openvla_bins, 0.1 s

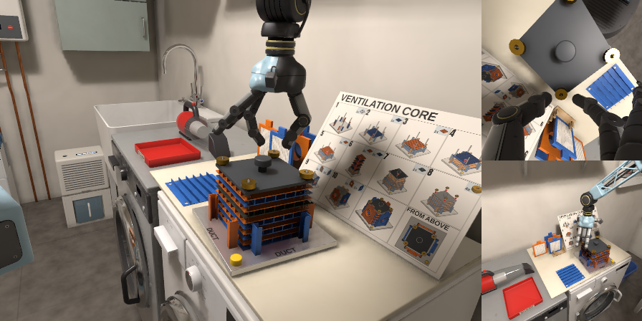R 75 -51 707, -3 93 36, -95 -14 28, 37, tips 0 -30 176, 30 124 158, 0 30 179, -30 123 159. Base. Camera 402, 3 -93 -36

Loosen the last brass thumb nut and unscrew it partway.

123 125 124 127 140 133 56 128 128 128 128 128 128 128 127 127 128 128 128 128 128 128
